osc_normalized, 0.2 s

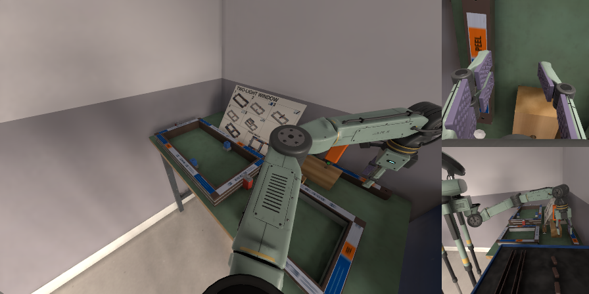R 754 -362 90, 8 -5 -100, -90 43 -10, 52. Base. Camera 237 29 506, 75 27 -61, 33 -94 0

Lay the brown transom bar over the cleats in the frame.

[0.200, -0.108, -0.049, -0.003, -0.012, -0.078, 0.13, 0.000, 0.000, 0.000]
